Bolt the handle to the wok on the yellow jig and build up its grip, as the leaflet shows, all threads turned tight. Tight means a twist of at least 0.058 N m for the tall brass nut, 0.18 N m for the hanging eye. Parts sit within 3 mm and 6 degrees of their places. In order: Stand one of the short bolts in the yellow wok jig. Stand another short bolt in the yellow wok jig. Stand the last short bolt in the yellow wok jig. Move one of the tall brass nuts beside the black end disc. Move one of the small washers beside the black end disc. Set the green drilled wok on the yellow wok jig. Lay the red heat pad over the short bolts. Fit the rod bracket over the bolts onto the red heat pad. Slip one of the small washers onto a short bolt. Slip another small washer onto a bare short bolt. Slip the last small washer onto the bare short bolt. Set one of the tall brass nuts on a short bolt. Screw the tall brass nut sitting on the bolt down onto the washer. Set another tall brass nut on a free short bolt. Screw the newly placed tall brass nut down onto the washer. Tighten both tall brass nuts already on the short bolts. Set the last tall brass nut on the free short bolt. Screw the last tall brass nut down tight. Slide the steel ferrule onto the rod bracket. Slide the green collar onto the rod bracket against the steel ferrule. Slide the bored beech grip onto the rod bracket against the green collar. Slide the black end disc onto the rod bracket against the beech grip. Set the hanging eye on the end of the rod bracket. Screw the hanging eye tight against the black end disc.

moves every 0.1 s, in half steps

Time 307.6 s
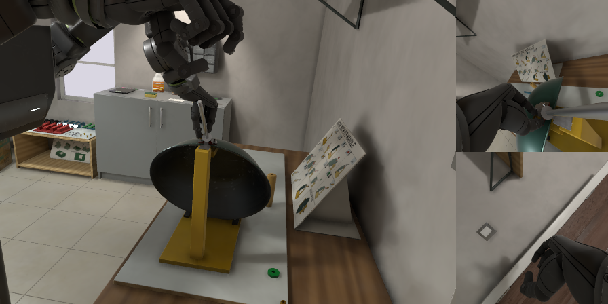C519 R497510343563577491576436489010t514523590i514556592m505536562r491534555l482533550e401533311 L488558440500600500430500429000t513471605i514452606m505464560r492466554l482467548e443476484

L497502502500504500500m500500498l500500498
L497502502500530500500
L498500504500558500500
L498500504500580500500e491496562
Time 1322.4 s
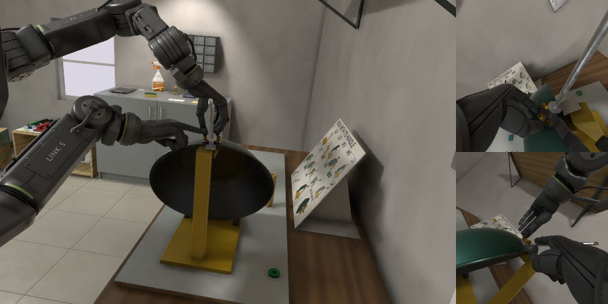C519 R478566426555580523573440533000t527566580i525603597m505534554r492532549l481531546e414572341 L492556443500600500404500471013t514474605i518448606m503448605r489448602l477446592e428496499

R479484494i499486507 Lt499499500
R485484496
Ri500499499
R494492499i500502498
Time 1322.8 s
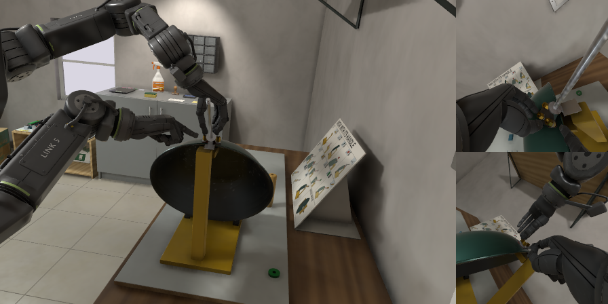C519 R476564425556580523573440533000t527566580i524590604m505534554r492532549l481531546e414572340 L492556443500600500404500471012t513473605i518448605m503448605r489448602l477446592e428496499

Ri500503498
Ri500503498
hold
hold
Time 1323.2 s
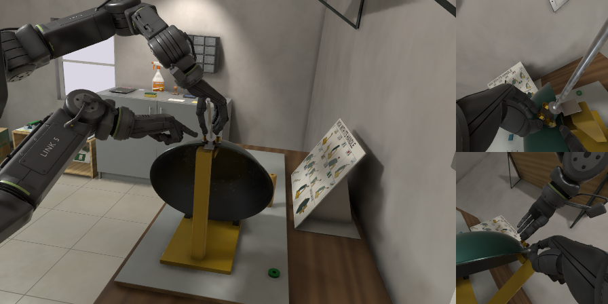C519 R476563425555580523573440533000t527566580i524589604m505534554r492532549l481531546e414572340 L492556443500600500404500471012t513473605i518448605m503448605r489448602l477446592e428496499

Ri501503498
Ri501503498
Ri501503498
Ri500503498
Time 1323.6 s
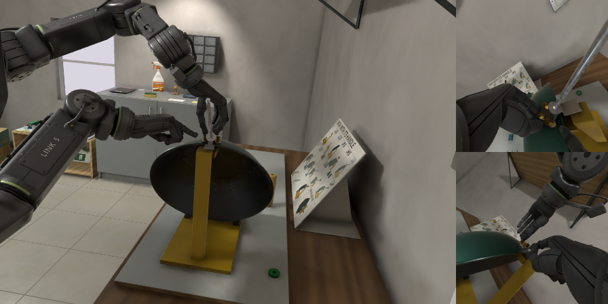C519 R476563425555580523573440533000t527566580i524589604m505534554r492532549l481531546e414572340 L492556443500600500404500471012t513473605i518448605m503448605r489448602l477446592e428496499

Ri500503498
Ri500503498
Ri500503498
Ri501504498
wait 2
Ri500503498 L496498498
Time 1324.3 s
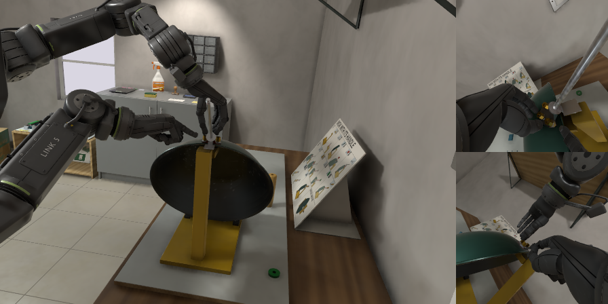C519 R476563425555580523573440533000t527566580i524589604m505534554r492532549l481531546e414572340 L492556443500600500404500471012t513473605i518448605m503448605r489448602l477446592e428496499

Ri500503498
Ri500503498
Ri500503498
Ri501503498
Ri501503498
Ri501504498
R492498496 L499492506
R480498492 L501482516
R465498487 L503474529
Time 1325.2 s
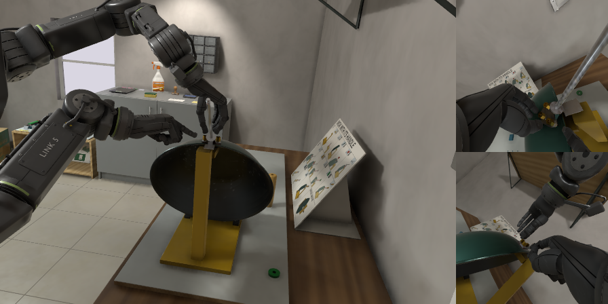C519 R475563425555580523573440533000t527566580i524589604m505534554r492532549l481531546e414572340 L492556443500600500404500471012t513473605i518448605m503448605r489448602l477446592e427496500

R450498483i500503498e487510480 L504476538
R447500482i500503498e486510478 L503482534
R454500485i500503498e488508482
R468498488i500503498
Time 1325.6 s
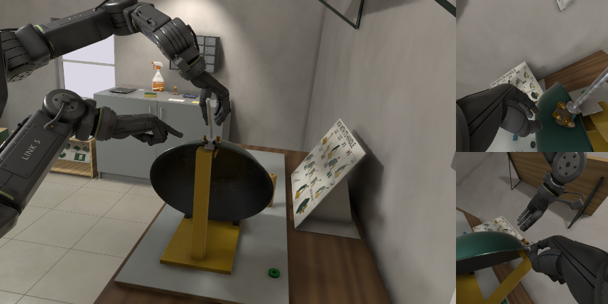C519 R467563423556580523573440533000t527566580i524589604m505534554r492532549l481531546e412574337 L493552450500600500404500471012t513473605i518448605m503448605r489448602l477446592e425496503

Ri500503498
R492500496i501503498
Ri501504498
L497498499
hold
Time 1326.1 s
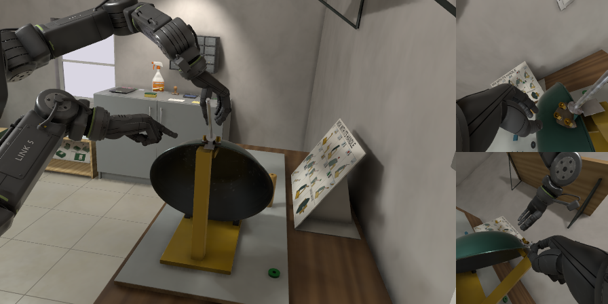C519 R465563422555580523573440533000t527566580i524589604m505534554r492532549l481531546e411574336 L493552450500600500404500471012t513473605i518448605m503448605r489448602l477446592e425496503

hold
Rt500494506i499503498m500499503r500500501
Rt498477519i497502499m500499518r500497512l501498504
Rt492448526i495501499m499522544r499508538l501498523
Rt489436519i495500500m499550547r498539551l498518542
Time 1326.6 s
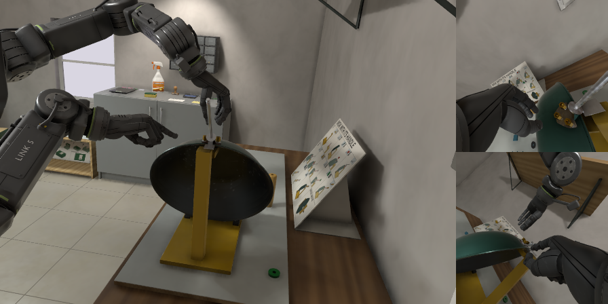C519 R465563422555580523573440533003t526545598i521588605m505533574r492528563l483528552e411574336 L493552450500600500404500471012t513473605i518448605m503448605r489448602l477446592e425496503

Rt488446506r498555540l493551538
Rt491467497m500534509r499551516l494554519
Rm500517500r499525502l497541497
Rr500512498l501514495
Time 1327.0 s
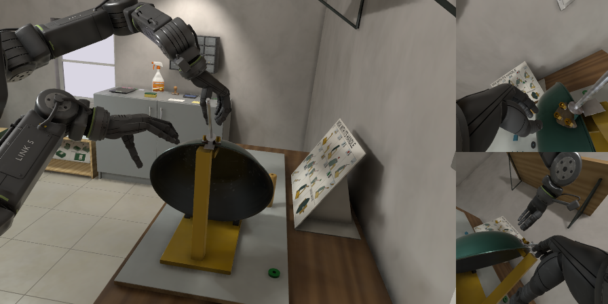C519 R465563422555580523573440533081t513492604i518589604m504584606r490585603l476580590e411574336 L493552450500600500404500471012t513473605i518448605m503448605r489448602l477446592e425496503

Rr500505499l501506497
Rl500505497
Rt500507501i500497501m500498500r500498500l499498501
R499494498497502495500t500513501i500492501m500492500r500492500l500493504
